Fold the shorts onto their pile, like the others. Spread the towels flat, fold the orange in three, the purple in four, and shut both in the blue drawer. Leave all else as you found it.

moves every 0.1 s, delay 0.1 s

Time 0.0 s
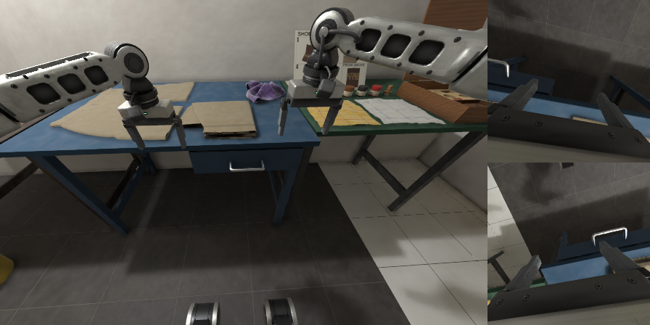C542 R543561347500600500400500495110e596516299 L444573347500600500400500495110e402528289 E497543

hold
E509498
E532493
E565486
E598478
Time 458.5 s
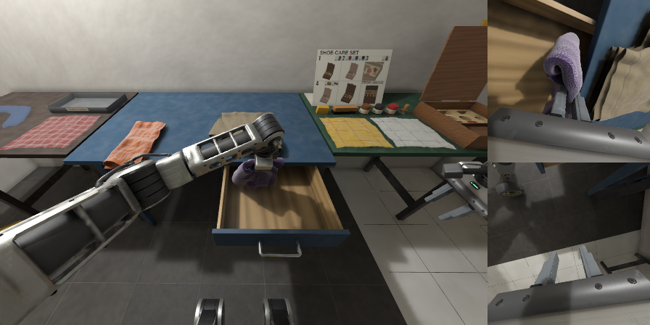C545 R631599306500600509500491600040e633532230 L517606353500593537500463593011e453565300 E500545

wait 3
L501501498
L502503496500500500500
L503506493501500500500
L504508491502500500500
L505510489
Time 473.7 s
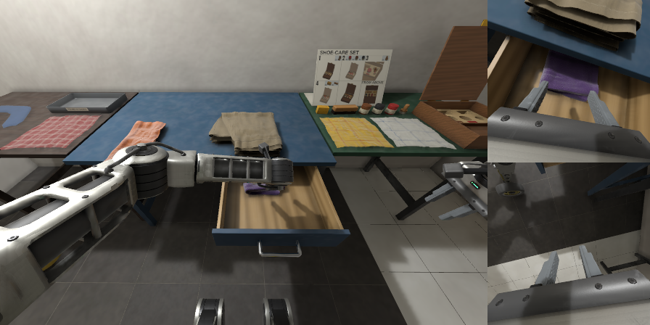C545 R631599306500600509500491600040e633532230 L521617348496581558599497510075e454557303 E500545

L480481490501493489500
L476482491501492487500
L473483492500490486500
L471485493500489485500
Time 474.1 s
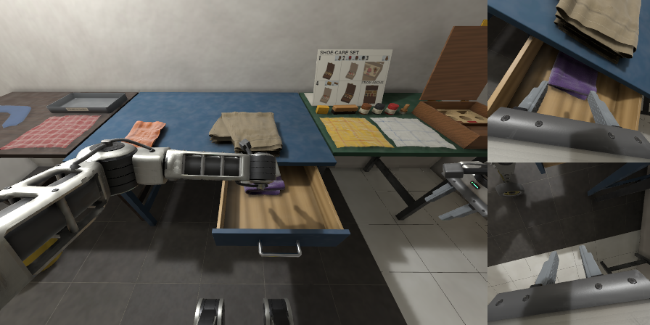C545 R631599306500600509500491600040e633532230 L513610344504580559596481520075e442556303 E500545

L471487494500489485500
L471490495499490487500
L471493496499490490500e468499489
L471495498500490492500e472498489
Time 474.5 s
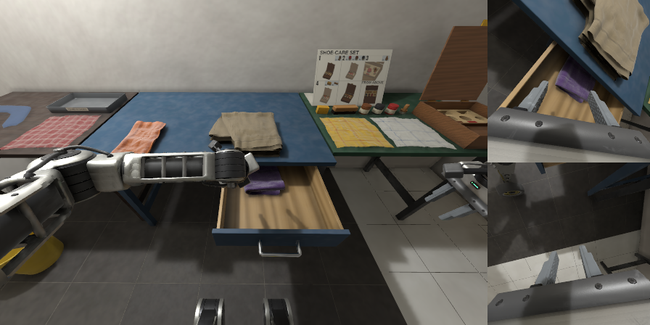C545 R631599306500600509500491600040e633532230 L498604342511579560585461536075e421557298 E500545

L472495499501491493500
L471497499500491493500
L470497499500491494500
L470497499501491494500
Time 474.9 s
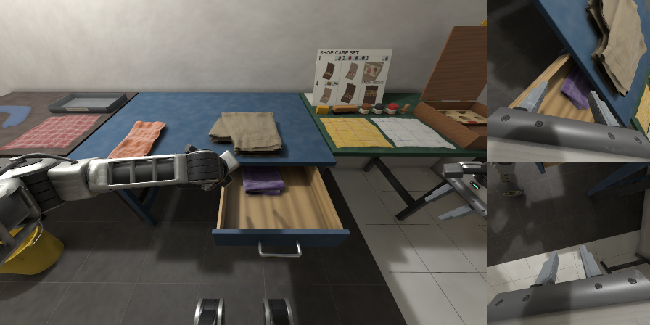C545 R631599306500600509500491600040e633532230 L486602341511578562574452547075e410557292 E500545

L470497499501491493500
L469497499501491493500e474495481
L468497499502491494500e475494480
L468497499502491494500e476494479
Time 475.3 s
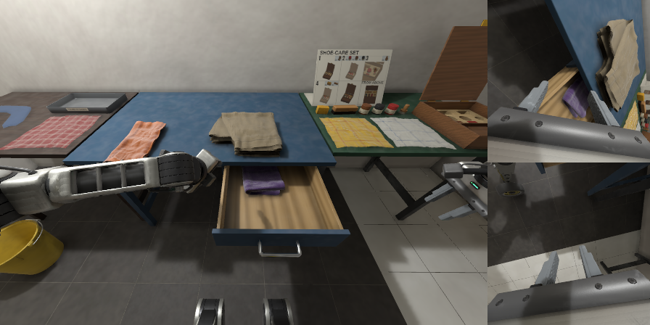C545 R631599306500600509500491600040e633532230 L472601341510575565562444555075e398556283 E500545

L468498500502491494500
L468498500502492494500
L468498500502492494500
L468498500502493494500
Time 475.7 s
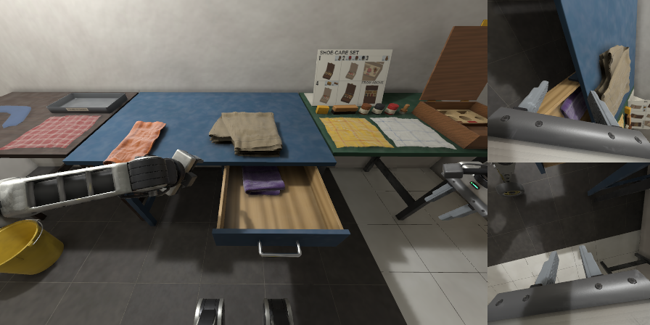C545 R631599306500600509500491600040e633532230 L460600340508573568551438560075e391554276 E500545

L469499500502493494500
L469498500503493494500
L469498500503493494500
L469499501503494495500
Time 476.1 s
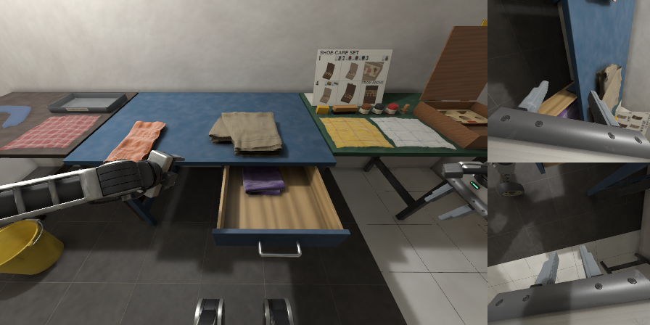C545 R631599306500600509500491600040e633532230 L447599340507569572538432562075e383551265 E500545

L469500501503494495500
L470501501502495496500
L470501502503495496500
L471502504503495495500
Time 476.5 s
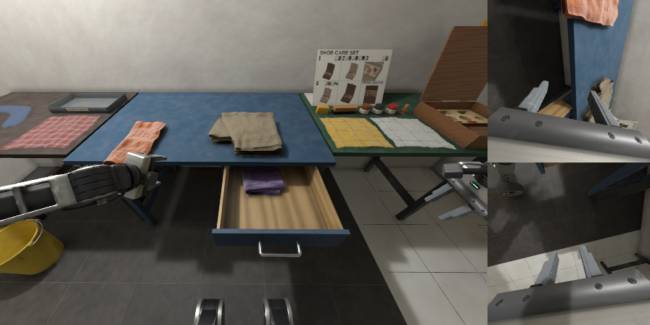C545 R631599306500600509500491600040e633532230 L432599341506565576527426562075e377545252 E500545

L470503504503495495500
L471504505503495496500
L472505506503496496500
L476505506503496497500e499503490
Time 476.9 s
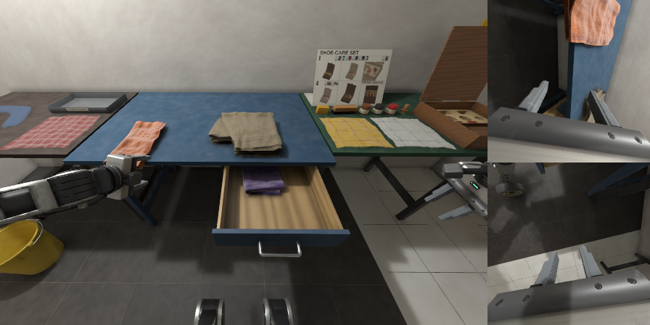C545 R631599306500600509500491600040e633532230 L419601343505561579517422560075e375542247 E500545

L480505505503497498500e500510489
L483505505502498498500e500510490
L480505507503497497500e501512490
L475507508503496497500e502515490
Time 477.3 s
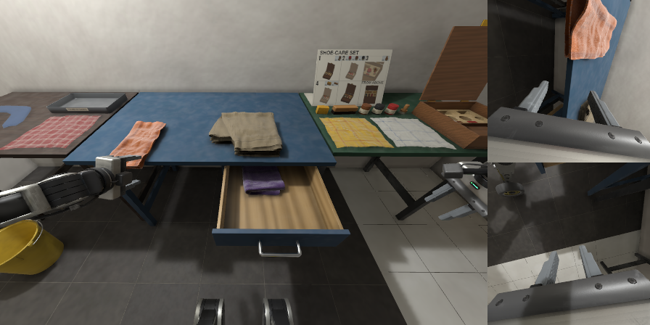C545 R631599306500600509500491600040e633532230 L411603346504558582512419557075e375546242 E500545

L471510509504496497500e503517490
L471509510504496497500e504517493
L471510511504497497500e505518494
L471510512504497497500e506520496
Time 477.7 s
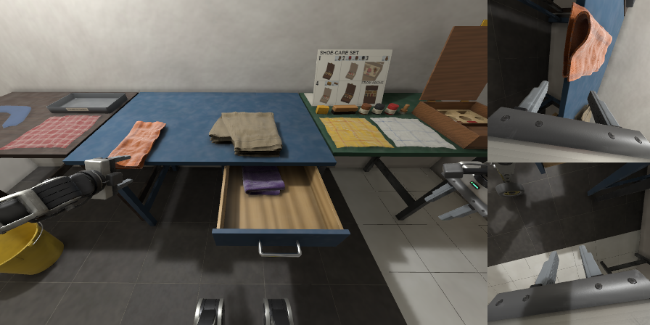C545 R631599306500600509500491600040e633532230 L399607350502553585505415553075e377553239 E500545

L473510511504497498500e506518498
L477510509504497498500e506516500
L482507508504498499500e505512501
L487505506e504509502
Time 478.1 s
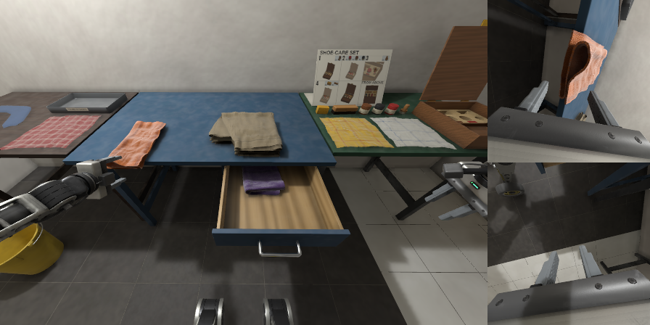C545 R631599306500600509500491600040e633532230 L388611354500548588501412548075e379560239 E500545

L492503504501499500500
hold
hold
hold
